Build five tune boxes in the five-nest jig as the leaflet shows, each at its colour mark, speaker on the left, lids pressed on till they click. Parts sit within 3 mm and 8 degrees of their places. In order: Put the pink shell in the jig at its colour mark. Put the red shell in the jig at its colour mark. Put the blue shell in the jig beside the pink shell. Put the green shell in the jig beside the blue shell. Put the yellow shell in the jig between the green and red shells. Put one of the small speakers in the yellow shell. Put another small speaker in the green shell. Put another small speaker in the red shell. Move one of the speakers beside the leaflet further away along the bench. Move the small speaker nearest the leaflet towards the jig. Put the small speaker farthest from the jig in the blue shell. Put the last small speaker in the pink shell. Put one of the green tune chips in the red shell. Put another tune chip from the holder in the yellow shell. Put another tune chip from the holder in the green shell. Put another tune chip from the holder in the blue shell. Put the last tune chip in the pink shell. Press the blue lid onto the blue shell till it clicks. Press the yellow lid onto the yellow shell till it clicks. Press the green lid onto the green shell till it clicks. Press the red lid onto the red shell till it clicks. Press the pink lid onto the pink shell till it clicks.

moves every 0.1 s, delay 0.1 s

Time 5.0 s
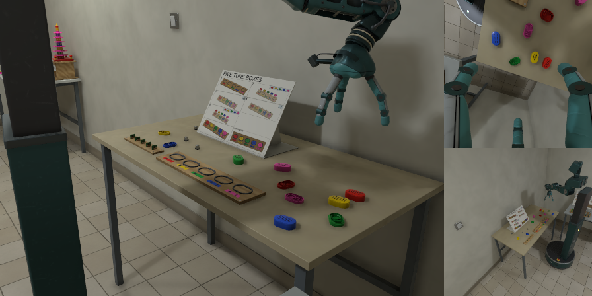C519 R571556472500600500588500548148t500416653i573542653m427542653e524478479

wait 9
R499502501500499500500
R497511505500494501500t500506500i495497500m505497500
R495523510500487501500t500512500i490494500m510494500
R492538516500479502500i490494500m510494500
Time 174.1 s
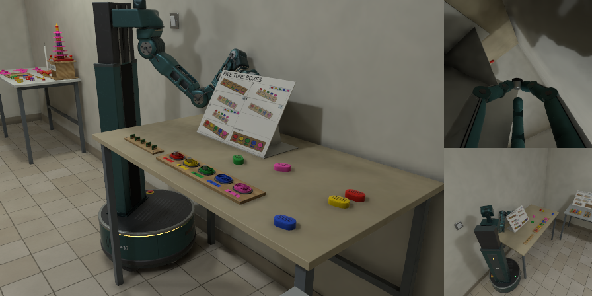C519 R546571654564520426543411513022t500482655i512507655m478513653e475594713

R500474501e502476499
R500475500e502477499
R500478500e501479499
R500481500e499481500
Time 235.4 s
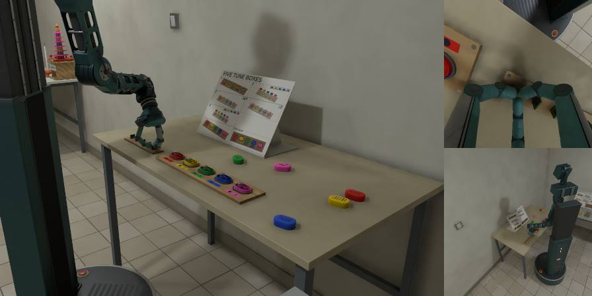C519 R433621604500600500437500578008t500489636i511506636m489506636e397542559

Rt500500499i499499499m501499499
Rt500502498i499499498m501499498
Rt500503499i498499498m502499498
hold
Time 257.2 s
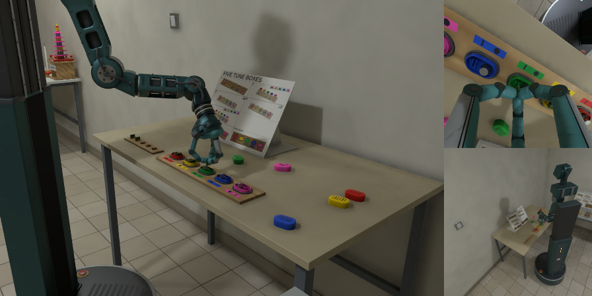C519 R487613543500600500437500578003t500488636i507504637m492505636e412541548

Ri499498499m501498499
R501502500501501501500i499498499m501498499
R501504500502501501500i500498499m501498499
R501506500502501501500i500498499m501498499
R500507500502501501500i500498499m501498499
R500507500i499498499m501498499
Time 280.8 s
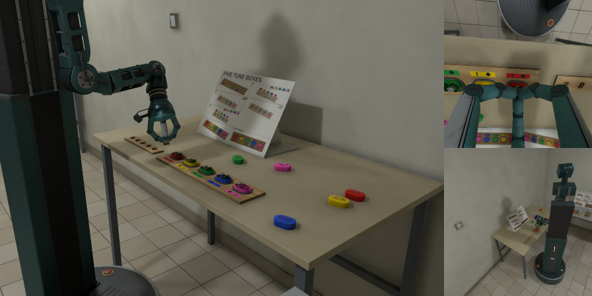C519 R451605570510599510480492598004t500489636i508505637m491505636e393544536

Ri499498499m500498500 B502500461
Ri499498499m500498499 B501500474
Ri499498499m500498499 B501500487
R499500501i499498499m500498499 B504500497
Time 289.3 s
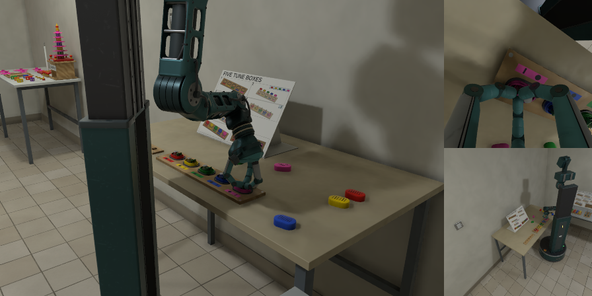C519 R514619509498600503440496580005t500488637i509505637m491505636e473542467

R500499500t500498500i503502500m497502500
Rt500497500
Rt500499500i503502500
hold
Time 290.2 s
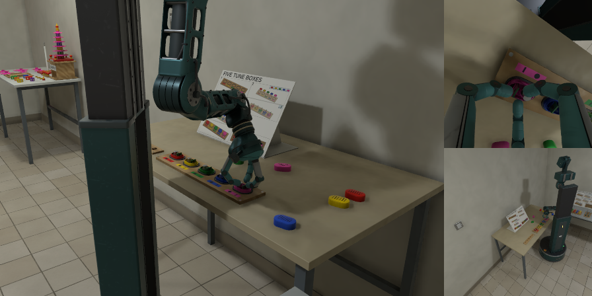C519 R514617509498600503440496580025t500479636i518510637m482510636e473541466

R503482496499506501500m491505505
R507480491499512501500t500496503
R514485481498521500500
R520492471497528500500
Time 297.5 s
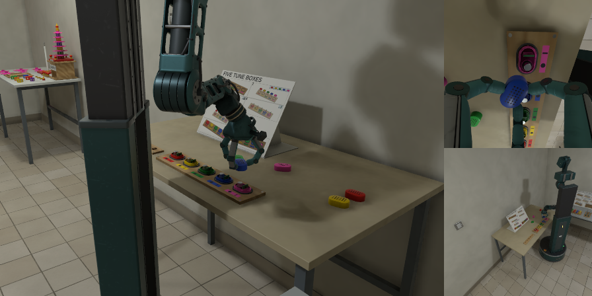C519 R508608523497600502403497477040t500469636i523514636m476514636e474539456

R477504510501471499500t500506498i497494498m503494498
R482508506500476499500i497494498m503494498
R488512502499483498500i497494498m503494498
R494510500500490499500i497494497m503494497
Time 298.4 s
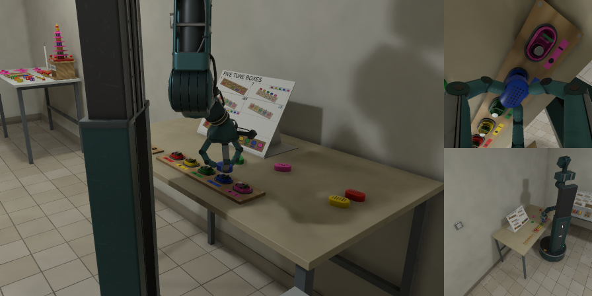C519 R499612527500600500423500437040t500469636i523514636m476514636e482538452

Ri497494497m503494497
Ri497494497m503494497
Rt500505498i497494498m503494498
R500501500499500501500i497494498m503494498
R499504500497501502500i497494497m503494497
R499506500496501502500t500506497i497494497m503494497
R499507500496501502500i497494497m503494497
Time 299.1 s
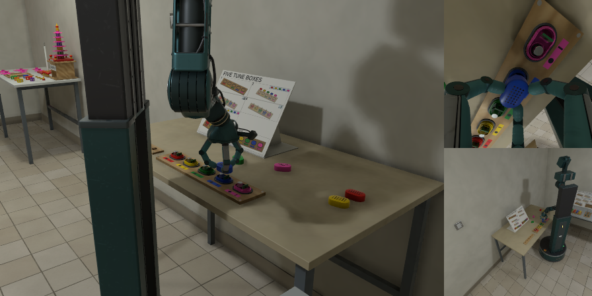C519 R498613527498600498422498437040t500469636i523514636m476514636e481538453

R500507500i497494497m503494497
R500507500t500505498i497494498m503494498
R500507500i497494497m503494497
R500507500i497494497m503494497
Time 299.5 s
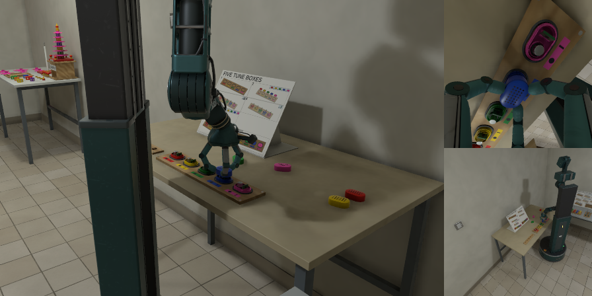C519 R498616527496600495422494438040t500469636i523514636m476514636e481539455

R500506500i497494497m503494497
R500505500i497494498m503494498
R500503500i497494498m503494498
Ri497494498m503494498
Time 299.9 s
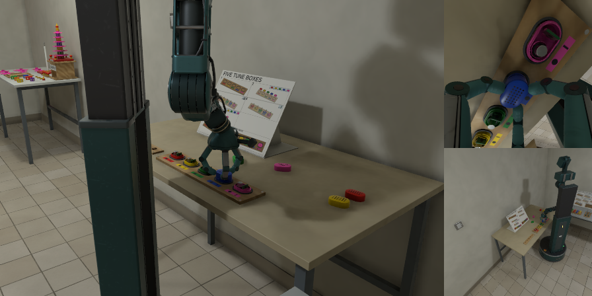C519 R498618527496600495422494438040t500469636i523514636m476514636e481539456

Ri497494498m503494498
Ri497494498m503494498
Ri497494498m503494498
Ri497494498m503494498
Ri497494498m503494498
R500502500t500509496i493492495m507492495
R500504500t500513493i488488491m512488491
R500506500t500515493i486487490m514487490
R500507500i486487490m514487490
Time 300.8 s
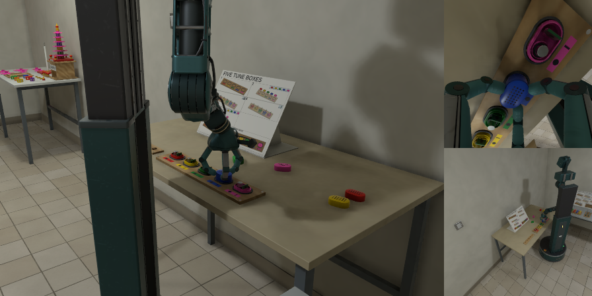C519 R498619527497600495422494438040t500469636i523514636m476514636e481539456

R500507500t500513494i486487491m514487491
R500507500499500501500i486487491m513487491
R500506500i483490490m517490490
R500503500
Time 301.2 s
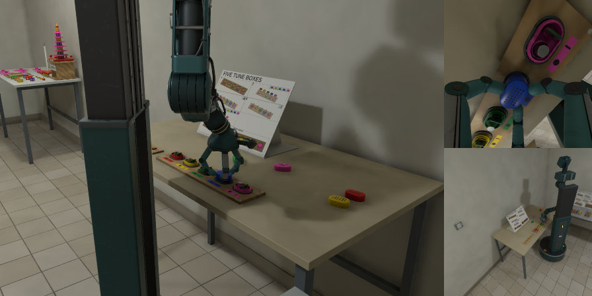C519 R498619527497600495422494438040t500468635i523513636m477513635e481539456

R500499500
R500495500
R500492500
R500491500
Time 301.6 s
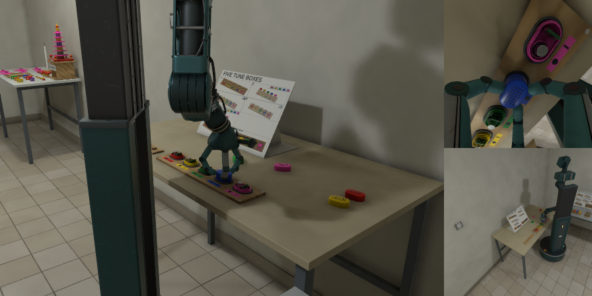C519 R498618527496600495422494438040t500468636i523513636m477513636e481539456

R500494499
R500497500
R500499500
hold
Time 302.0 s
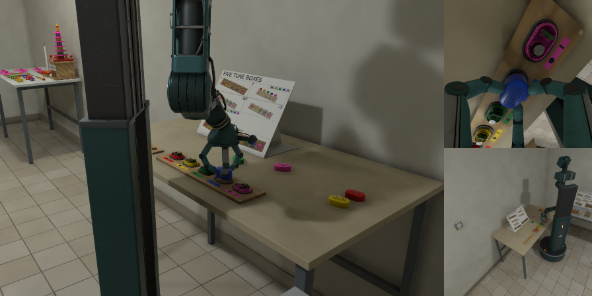C519 R498616527496600494422494438040t500468636i523513636m477513636e481539456

hold
hold
R500503500
R499505500
R499506500
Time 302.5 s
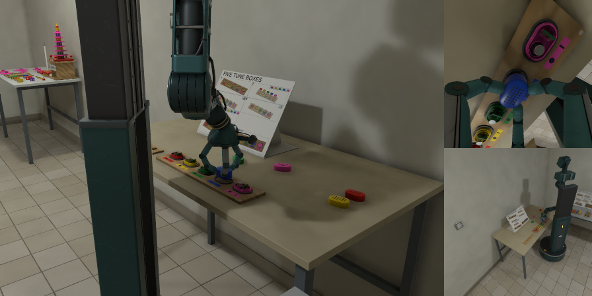C519 R498616527496600494422493438040t500468636i523513636m477513636e481539456

R500506500
R500505500
R500503500
R500502500
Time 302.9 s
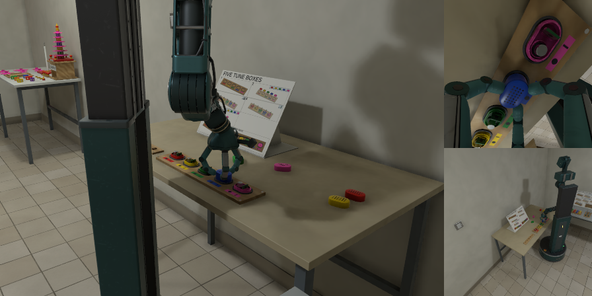C519 R498618527496600494422493438040t500468636i523513636m477513636e481539456

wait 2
R500500500t500507497i491495495m509495495
R500499500t500501500i499500500m501500500
Rt500499500i501500500m499500500
Rt500498503i502501500m498501500
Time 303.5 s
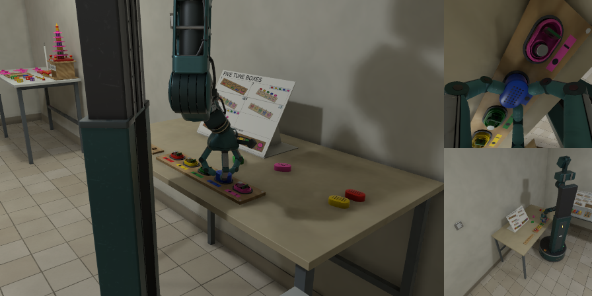C519 R498619527496600494422494438040t500468636i523513636m477513636e481539456

Rt500498504i502501500m498501500
Ri503502500m498501500
Rt500496506i507504505m493504505
Rt500498504
Rt500498502
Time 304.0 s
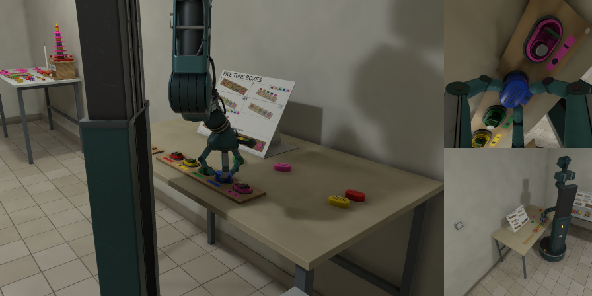C519 R498618527496600494422493438048t500465641i527515637m474515638e481539456

R500498500t500502497
R500495500
R500491500
R500488499t500499500
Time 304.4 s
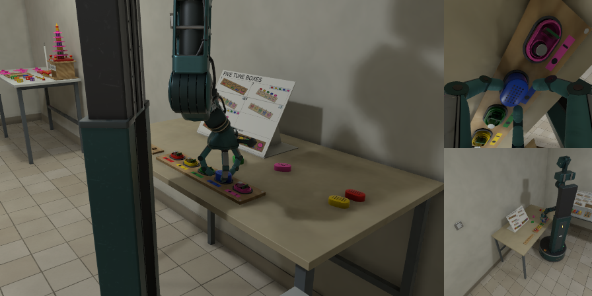C519 R498617527496600495422494438055t500465641i531518641m469518641e481539456

R503484499500501500500t500499501
R510480498500504500500
R522480496499508499500
R537485491498512497500
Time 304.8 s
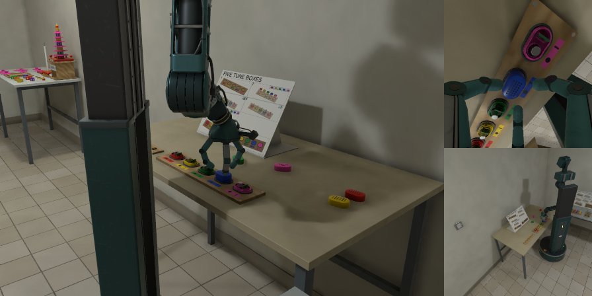C519 R500611526496600495420494440055t500464641i531518641m469518641e480539454

R547491488497515496500
R552497485497516496500
R554500484498516496500
R556501482498516496500
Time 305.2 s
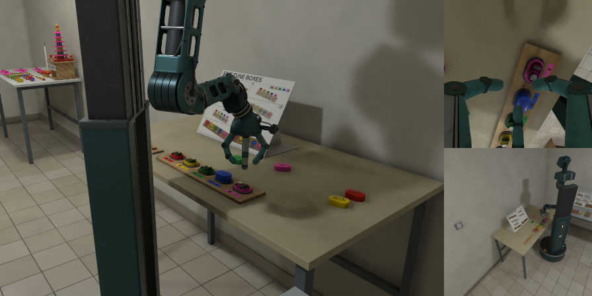C519 R518606521498600492409495458055t500464642i531518641m469518641e470540461

R556500480499516497500
R556500478500515497500
R555500477500514498500
R555499476501513498500
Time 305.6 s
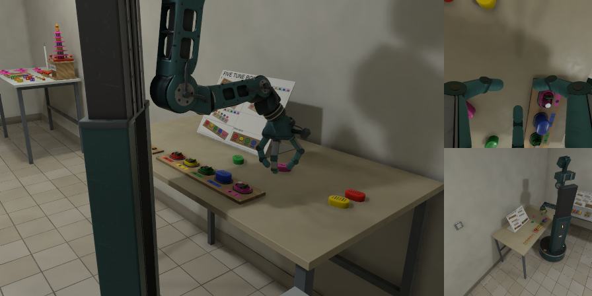C519 R541606513500600492402498480055t500464642i531518641m469518641e471543475

R554499475502512498500
R554500473502512498500
R551504473502511499500
R544511476503509499500
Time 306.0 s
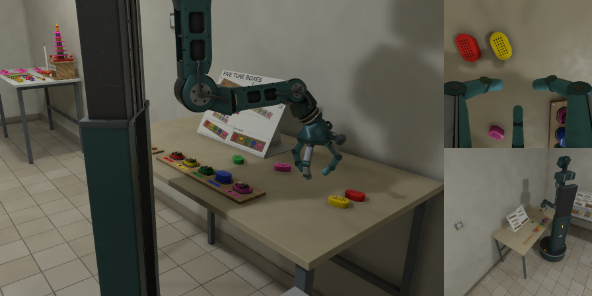C519 R564606502500600495400500499055t500464642i531518641m469518641e484544485

R533516481503507499500
R520516488502505499500
R509513494502503500500
R503507498
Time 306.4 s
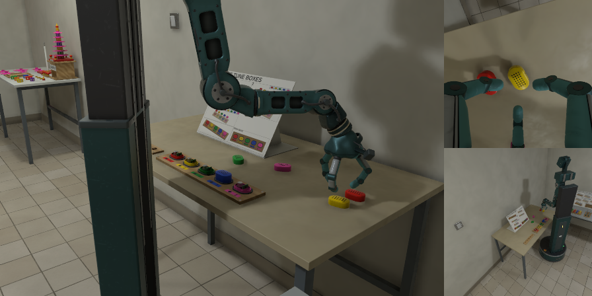C519 R579612494500600499400500510055t500464642i531518641m469518641e497543486

R501502500500500499500
hold
hold
hold
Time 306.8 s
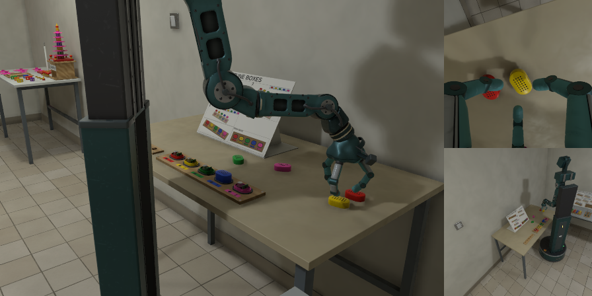C519 R580614493500600500401500511055t500464642i531518641m469518641e498543486

R499504500
R499508500
R500512500
R500513501
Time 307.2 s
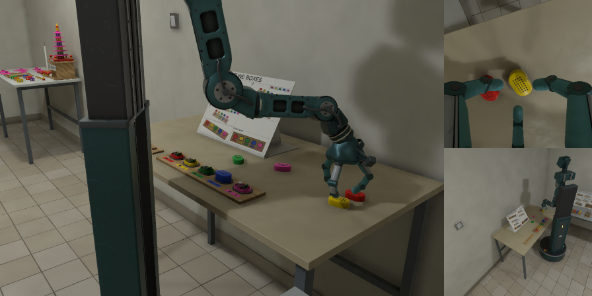C519 R579616493500600500401500510055t500464642i531518641m469518641e498543486

R500513501
R500511500
R500509499
R500506500
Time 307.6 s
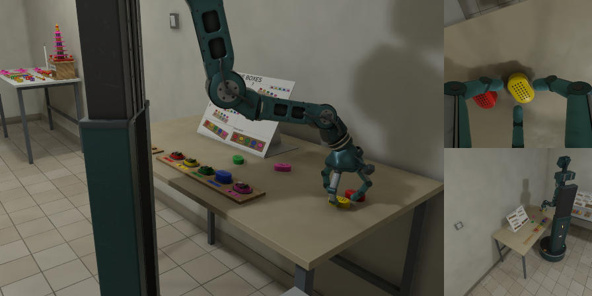C519 R580621493500600500401500510055t500464642i531518641m469518641e500542487

R500503500
hold
hold
Rt500505495i496498495m504497495
hold
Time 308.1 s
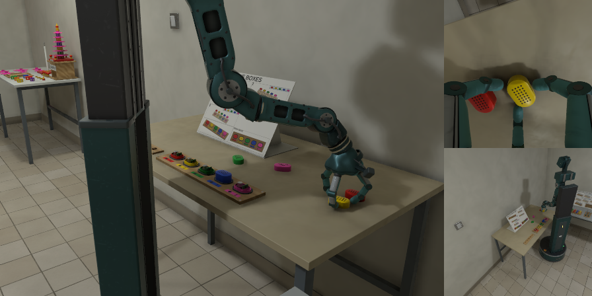C519 R580623493500600500401500510055t500464642i531518641m469518641e500542487

Ri496498496m504498496
Ri496498499m504498499
Ri496497500m504498500
Rt500501500i495497500m505497500
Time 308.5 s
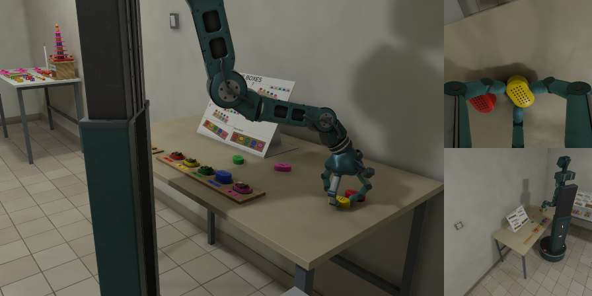C519 R580623493500600500401500510044t500469637i526515637m474515637e500542487

Rt500503500i500500499m500500499
Rt500500501
Rt500500499i496498498m504498498
Rt500502499i492495497m508496497
Rt500504498i490494496m509495496
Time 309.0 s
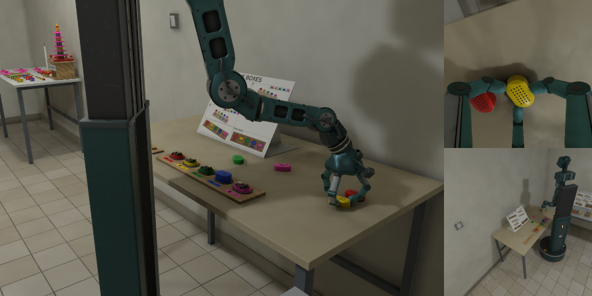C519 R580623493500600500401500510044t500469637i526515637m474515636e500542487

Ri492495496
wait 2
R500496500t500505498
R500492500
R500488500
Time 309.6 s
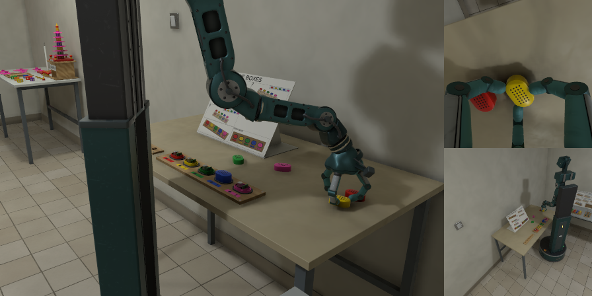C519 R580621493500600500401500510042t500469637i524514636m475514637e500542487

R499485501
R495481505499500501500
R489478512497500501500
R477477523496502502500
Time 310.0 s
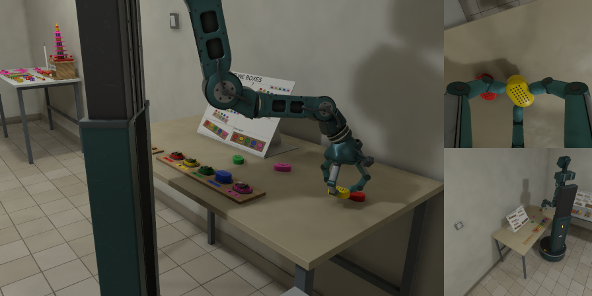C519 R578614495500600499401500511042t500469637i524514636m475514637e498543487

R466478532497503503500
R459485536497503503500
R456493537498503503500
R454499537498503502500
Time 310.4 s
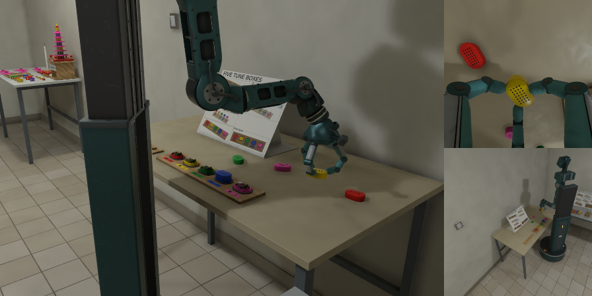C519 R563606508497600494401498514042t500469637i524514636m475514637e489544487

R453502536499503502500
R452503535499504503500
R452502534
R452501534500503502500
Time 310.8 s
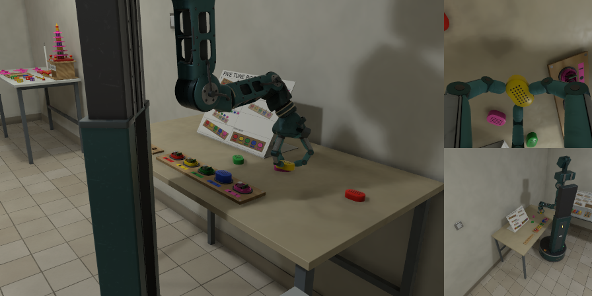C519 R543607523494600492402496520042t500469637i524514636m475514637e483544484

R451501534500503501500
R451501534501503501500
R450501533501503501500
R450501532501504501500
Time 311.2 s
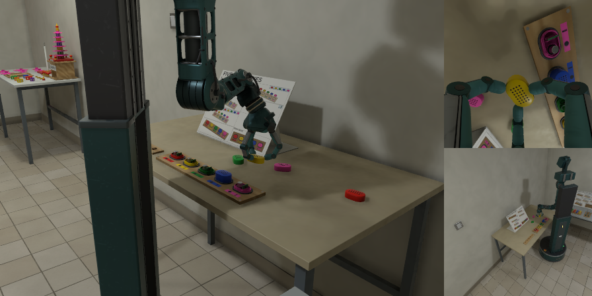C519 R523607537494600492403496523042t500469637i524514636m475514637e483544484

R449501531501504500500
R448501530502503500500t500505497i493496498
R447501529502503500500
R447500528502504500500
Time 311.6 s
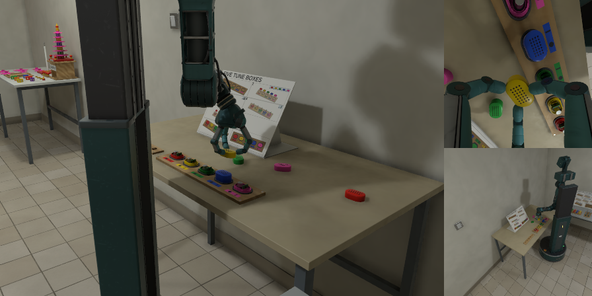C519 R501607550496600494404498528042t500469637i525514637m475514637e484544491

R447500528502504499500
R451503524502504499500
R457507520502504499500
R469511513502503499500
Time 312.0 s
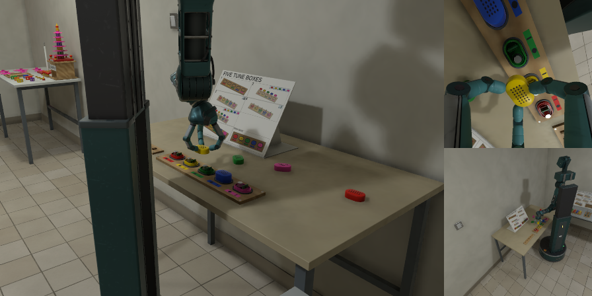C519 R480608561499600498406500534042t500469637i525514637m475514637e480542503

R482513507
R492509502501501500500
hold
hold
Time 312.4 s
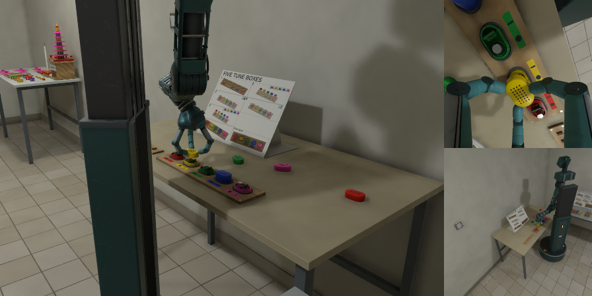C519 R473612563501600500407501536042t500469637i525514637m475514637e476540509

hold
hold
R500502501500500501500i493495496m507495497
R499505501499501502500
R499506501
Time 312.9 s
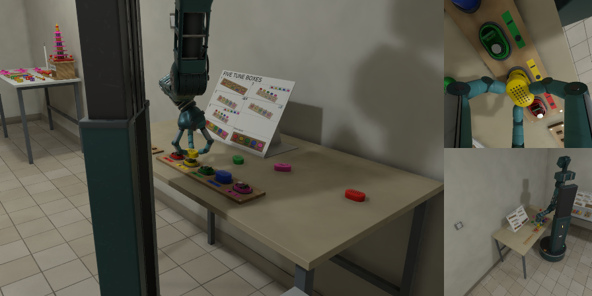C519 R473612563500600500407500536042t500469637i525514637m475514637e476540509

R500506500
R500507500
R500507500
R500506500
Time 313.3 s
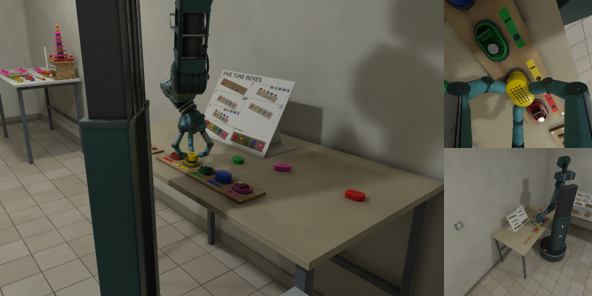C519 R473615564498600499407499537042t500469637i524514637m475514637e476540510

R500505500
R500504500
R500503499
R500502500
